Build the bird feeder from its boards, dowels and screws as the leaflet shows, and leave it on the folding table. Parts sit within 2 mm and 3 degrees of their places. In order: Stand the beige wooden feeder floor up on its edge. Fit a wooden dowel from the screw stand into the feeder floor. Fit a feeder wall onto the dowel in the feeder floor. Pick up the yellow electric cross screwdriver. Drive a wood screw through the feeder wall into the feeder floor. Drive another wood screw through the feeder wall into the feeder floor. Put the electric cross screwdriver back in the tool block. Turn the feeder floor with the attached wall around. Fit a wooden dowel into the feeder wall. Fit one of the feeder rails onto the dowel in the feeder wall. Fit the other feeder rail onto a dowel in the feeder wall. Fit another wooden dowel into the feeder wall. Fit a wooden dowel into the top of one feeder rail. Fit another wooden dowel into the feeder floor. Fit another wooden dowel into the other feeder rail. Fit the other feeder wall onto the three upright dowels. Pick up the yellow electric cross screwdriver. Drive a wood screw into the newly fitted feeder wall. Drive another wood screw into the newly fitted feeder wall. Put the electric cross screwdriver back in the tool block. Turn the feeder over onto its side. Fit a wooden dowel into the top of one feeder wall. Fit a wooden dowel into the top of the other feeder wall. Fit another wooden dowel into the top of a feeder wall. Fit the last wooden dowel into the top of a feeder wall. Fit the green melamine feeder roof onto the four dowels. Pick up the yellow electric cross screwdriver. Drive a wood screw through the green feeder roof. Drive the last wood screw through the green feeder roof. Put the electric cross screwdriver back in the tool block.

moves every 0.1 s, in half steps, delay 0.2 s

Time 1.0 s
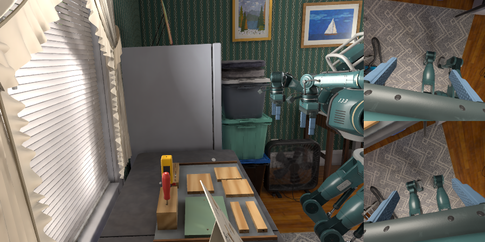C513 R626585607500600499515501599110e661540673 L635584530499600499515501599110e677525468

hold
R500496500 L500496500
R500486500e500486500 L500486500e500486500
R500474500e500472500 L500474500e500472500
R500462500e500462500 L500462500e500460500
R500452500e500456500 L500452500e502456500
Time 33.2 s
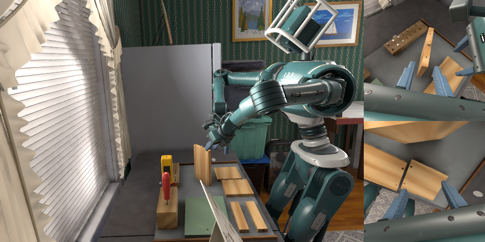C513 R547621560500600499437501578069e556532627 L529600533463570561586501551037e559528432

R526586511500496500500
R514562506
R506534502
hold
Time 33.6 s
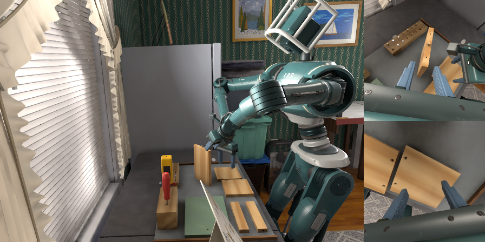C513 R552637562500600499436500576069e556541626 L529600533463570561586501551037e559528432

hold
hold
R498510498
R498518498
R500524498
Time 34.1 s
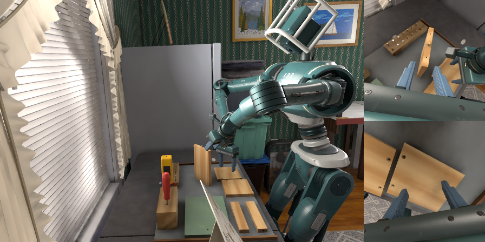C513 R553640562500600499435500576069e556543625 L529600533463570561586501551037e559528432

R500524500
R500518500
R500512500
hold
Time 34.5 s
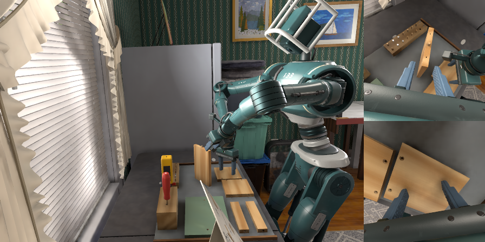C513 R553645562500600499435501576069e556546624 L529600533463570561586501551037e559528432

R498508502
R500508514
R499508526
R499508536
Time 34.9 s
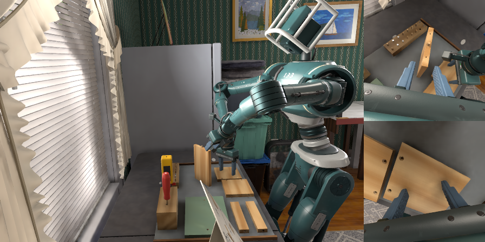C513 R553645562500600499435501576069e556547624 L529600533463570561586501551037e559528432

R499508538
R499508526
R502508514e508506508
Re506510504
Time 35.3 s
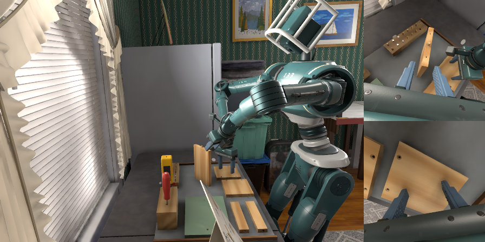C513 R552645568500600499435501576069e558545628 L529600533463570561586501551037e559528432

hold
hold
R502500506 L506500484502492488462
R502492506500502498461 L517504472505482472500e512480482
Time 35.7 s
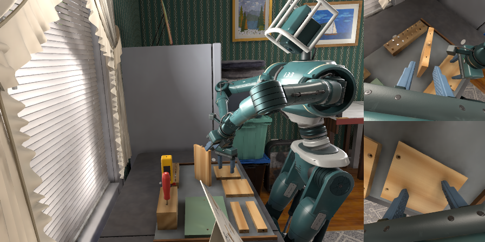C513 R552645568500600499435501576069e559546629 L529600533463570561586501551037e559528432

R502472508494512496500 L528522479507470456500e506492490
R502456516486526496500 L540546499509464446500e494520506
R501468530476544491500 L545570527511462444500e481550528
R499490538468556487500 L545582549511466448500
